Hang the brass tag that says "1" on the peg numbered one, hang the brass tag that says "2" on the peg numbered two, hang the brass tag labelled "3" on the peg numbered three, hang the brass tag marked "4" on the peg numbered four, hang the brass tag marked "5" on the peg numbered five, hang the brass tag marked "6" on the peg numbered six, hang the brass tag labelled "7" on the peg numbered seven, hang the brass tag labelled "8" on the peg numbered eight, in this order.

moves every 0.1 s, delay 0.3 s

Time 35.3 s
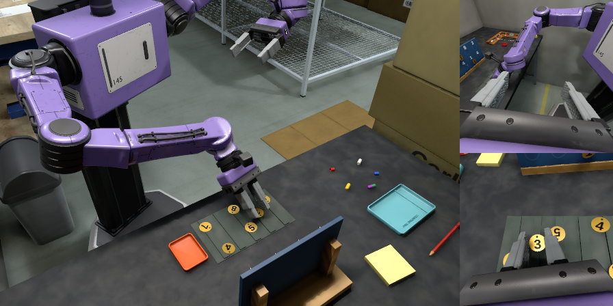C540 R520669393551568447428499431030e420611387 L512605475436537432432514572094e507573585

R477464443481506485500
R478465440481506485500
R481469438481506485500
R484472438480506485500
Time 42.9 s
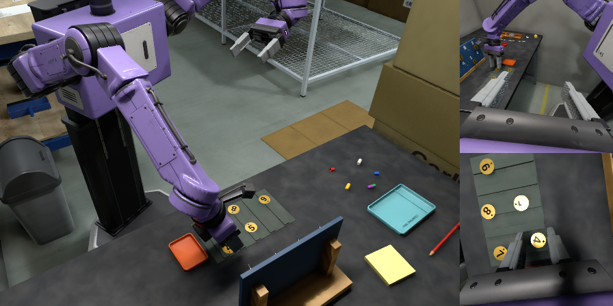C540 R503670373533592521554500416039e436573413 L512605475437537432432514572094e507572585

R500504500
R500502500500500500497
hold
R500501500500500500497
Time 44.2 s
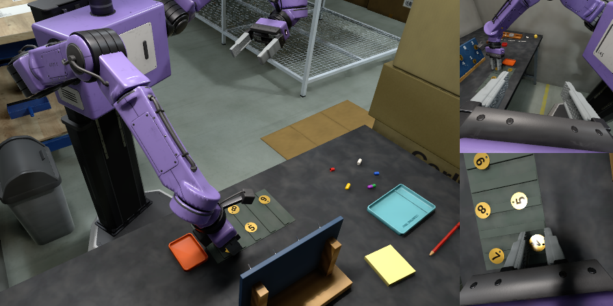C540 R502673373533592521554500416030e437575411 L512605475436537432432514572094e507572585

R497505498501500498508
hold
hold
hold
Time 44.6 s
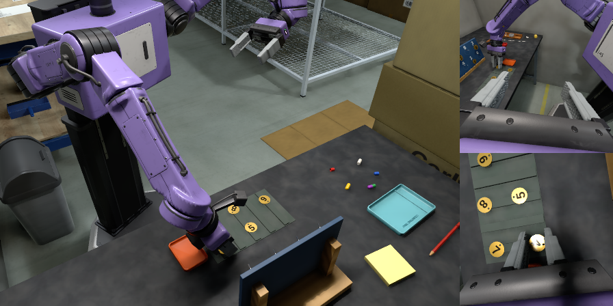C540 R500673371536590523554500416033e435574410 L512605475437537432432514572094e507573585

hold
Re497499496
Re493499492
R500500499500501500500e490498489
R500499499500507499500e489494491
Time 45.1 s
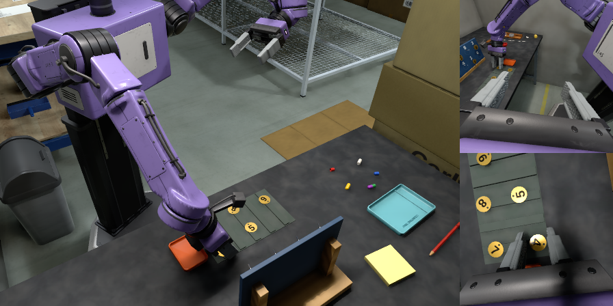C540 R500673371537590524554500416038e434574409 L512605475437537432432514572094e507573585

R500498499499513497500
R500497498499519496500
R500497499499522496500
R501496498499524496500
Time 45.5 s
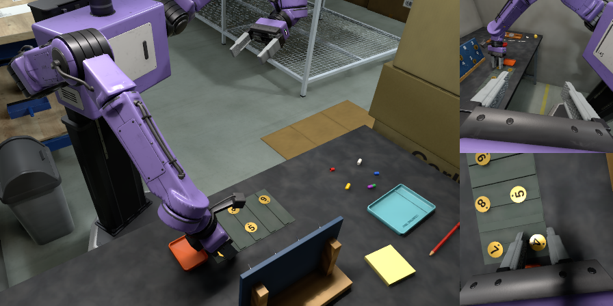C540 R500673371537590523552500415038e432574406 L512605475437537432432514572094e507572585

R500497498499524496500
R500497497498524495500
R500496497498524495500
R500496498498524495500
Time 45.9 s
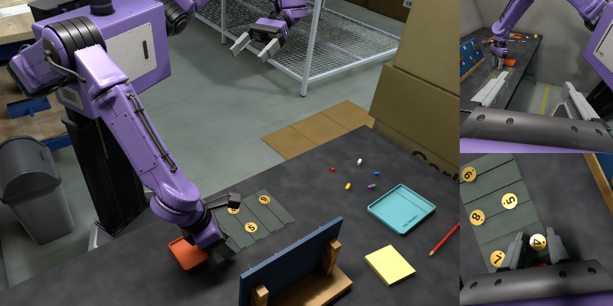C540 R500672371546588512530497405038e429568408 L512605475436537432432514572094e507572585

R500496498499524496500
R499496498499524496500
R499497498499524496500
R499496498499524495500
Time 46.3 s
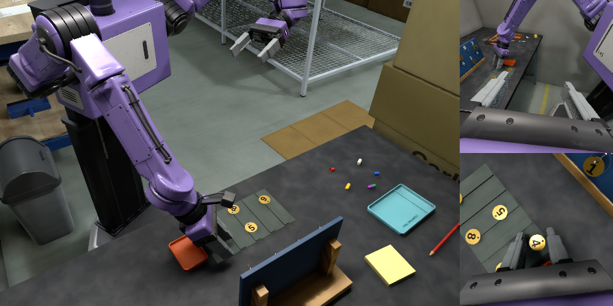C540 R500671370552585496501494400038e427564410 L512605475436537432432514572094e507572585

R499497498498524495500
R498496498498524495500
R498496498499524496500
R499495497499524496500
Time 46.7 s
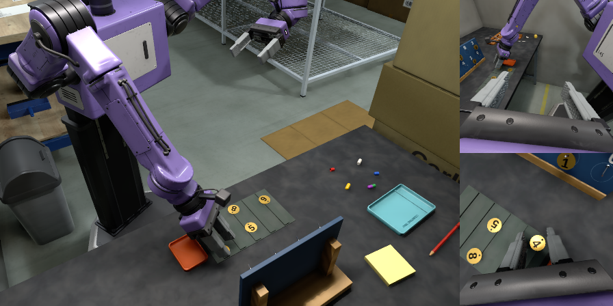C540 R500670369553582479472494404038e425561410 L512605475436537432432514572094e507572585

R499496498499524496500
R499497499498524495500
R499498499498524495500e512502510
R498499499498524495500
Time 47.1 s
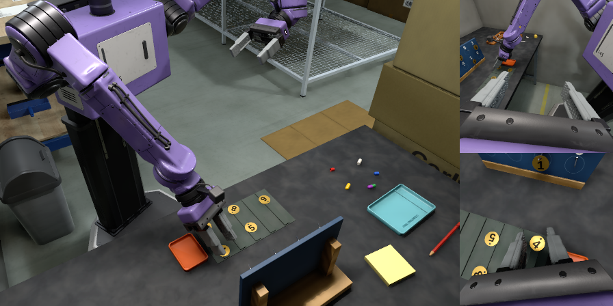C540 R499669368549579463445495416038e419562403 L512605475437537432432514572094e507572585

R498500499499524496500
R498501499499521496500
R499502500499517497500
R499501499499511498500
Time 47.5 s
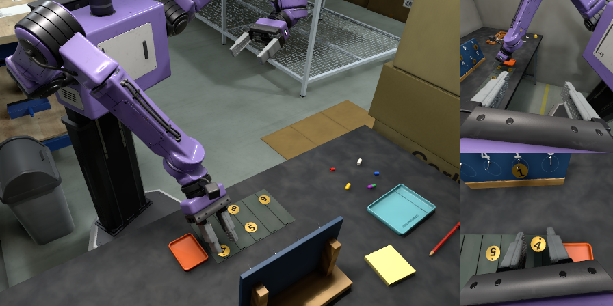C540 R499668368540576449424497436038e422563406 L512605475437537432432514572094e507573585

hold
hold
hold
R500506501
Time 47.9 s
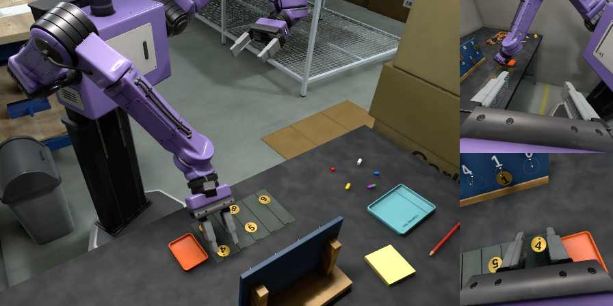C540 R498668368531574440411500454038e426565408 L512605475437537432432514572094e507573585

R500512501
R500514501
R500511500500500500497
R500507500500500500496
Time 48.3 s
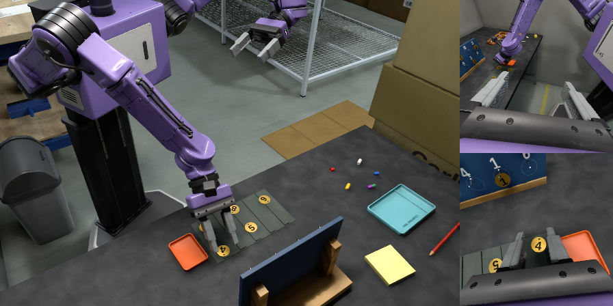C540 R498668367530574440411500455038e427565409 L512605475437537432432514572094e507573585

hold
R500502500500500500497
R500501500
R500501500500500500497
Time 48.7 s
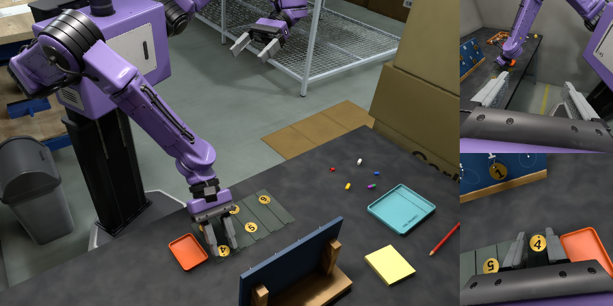C540 R498673368530574440411500455034e429568408 L512605475437537432432514572094e507573585

hold
hold
R501493500493499496500
R505484500487498493500
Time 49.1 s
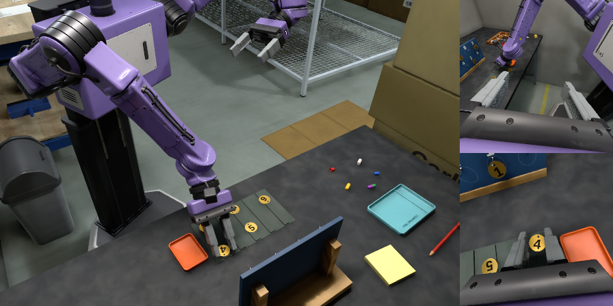C540 R498673368530574440411500455030e429568408 L512605475437537432432514572094e507573585

R516476500481497489496e515495524
R528472498479497488509e521502526
R540474496479497488500e527512527
R548477493479497488500
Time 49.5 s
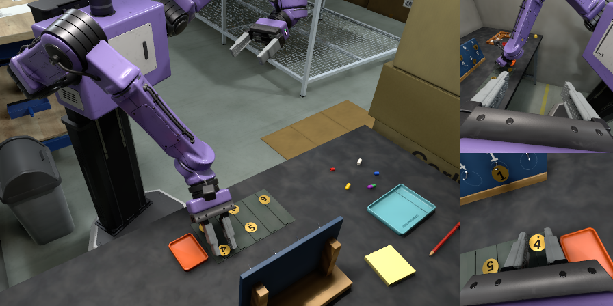C540 R499671368533569435411500454030e430567410 L512605475437537432432514572094e507573585

R552482491479497488500
R552486489478496487500
R547490488478496487500e525547510
R539494487479496488500e521550505
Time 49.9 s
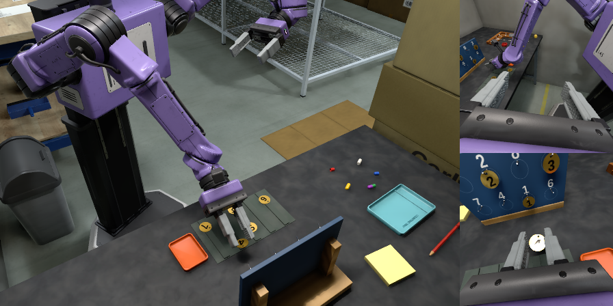C540 R511662366544546423413501451030e438570419 L512605475437537432432514572094e507572585

R528497488481497489500e513546498
R517498491485498491500e507536495
R507499494490499494500e502523494
Re501511497
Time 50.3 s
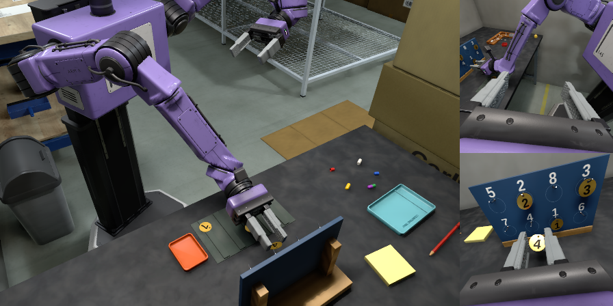C540 R527658362552518416415501448030e447585423 L512606475437537432432514572094e507573585

hold
hold
hold
R501501497
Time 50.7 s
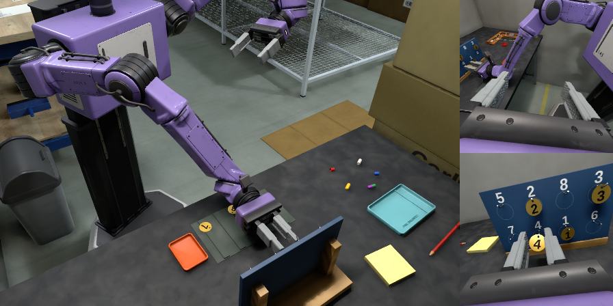C540 R532658360554502416416501446030e449594421 L512605475437537432432514572094e507573585

R502501494
R503501493
R503501495
R502502496
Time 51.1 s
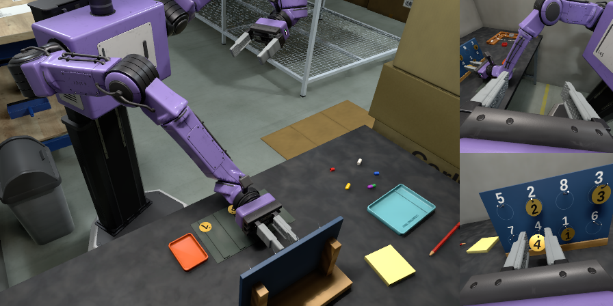C540 R532658359554501416416500446030e449595421 L512605475437537432432514572094e507572585

R502502496
R502503495
R503503495
R503502495
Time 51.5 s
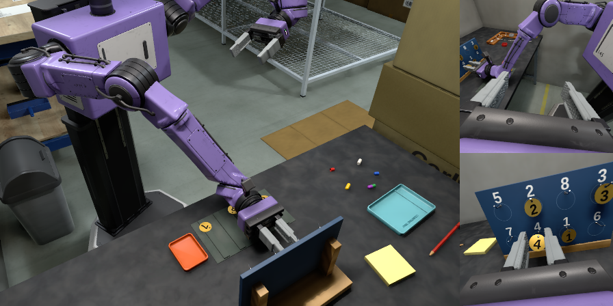C540 R533658357554501416416500446030e448596420 L512605475437537432432514572094e507572585

R503501496
hold
R500501499
hold
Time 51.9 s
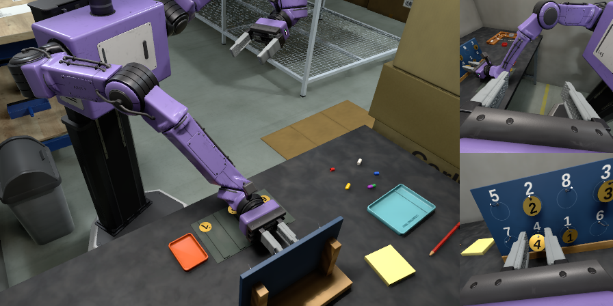C540 R534659356554502416416500446030e448599420 L512605475437537432432514572094e507572585

hold
R500500500
R500500500500500501510
R500500500500500500509
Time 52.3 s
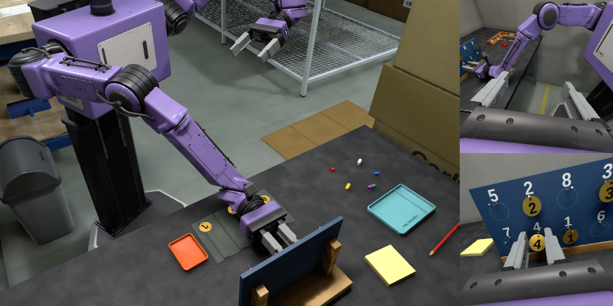C540 R534660355554501416416500446030e448599419 L512605475437537432432514572094e507572585

hold
hold
hold
hold
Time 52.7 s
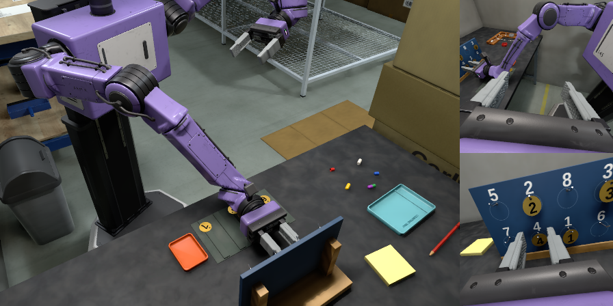C540 R535660355554502416416500446039e448599419 L512605475437537432432514572094e507572585

R497500504506503502500
R493500509511507504506
R488499517516510505500
R484500524518512506500
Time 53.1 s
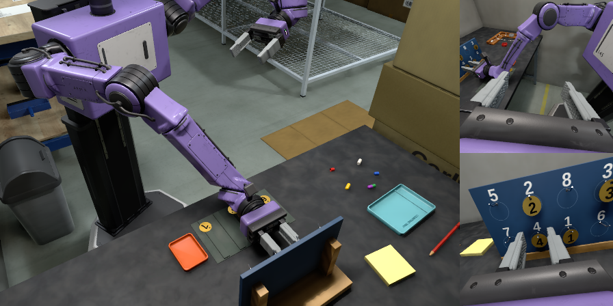C540 R534660355554502416416500446039e448599419 L512605475437537432432514572094e507572585

R480500529520513506500
R477502532520513507500
R476503533521513507500
R476505533521513507500
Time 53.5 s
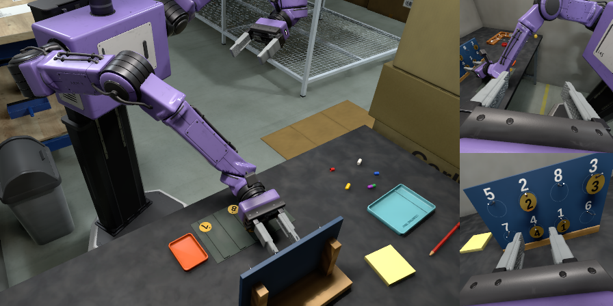C540 R530660361543520412410504457045e447592419 L512605475436537432432514572094e507572585

R475506533521513507500
R476509532520513507500
R478512529520514507500
R481515524520514506500
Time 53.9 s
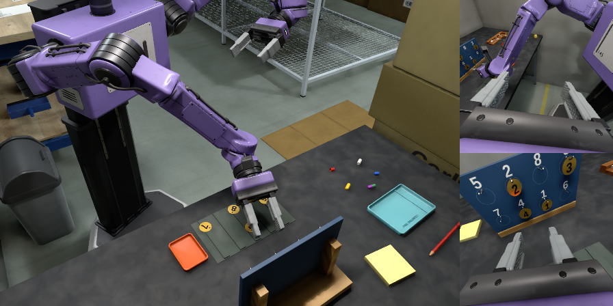C540 R522661373528545415404506472045e444582418 L512605475436537432432514572094e507572585

R487515516518512506500
R492514508515509505500
R496510503509506503500
hold
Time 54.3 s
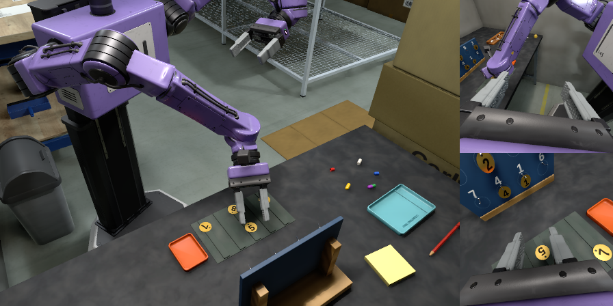C540 R515665382511565425401503488045e442580416 L512605475437537432432514572094e507572585

hold
hold
R499506500500500500503
R498512501e503505502
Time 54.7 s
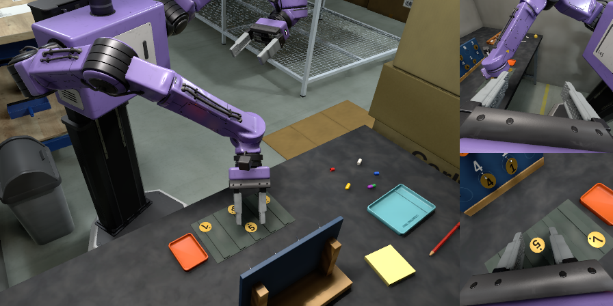C540 R513668384503573432400500495045e442582414 L512605475437537432432514572094e507572585

R498514501e504506503
R499511500500500500497
R500506500
R500504500500500500497
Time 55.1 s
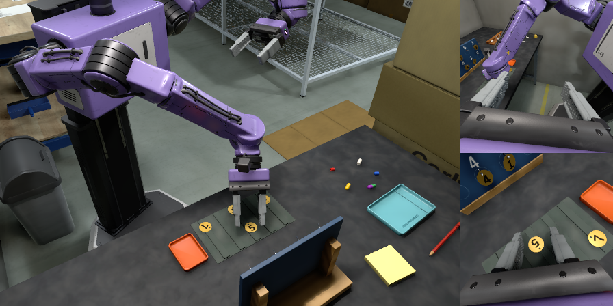C540 R513671384503573432400500495048e442583414 L512605475437537432432514572094e507572585

hold
R500502500500500500497
hold
R500500500500500500497
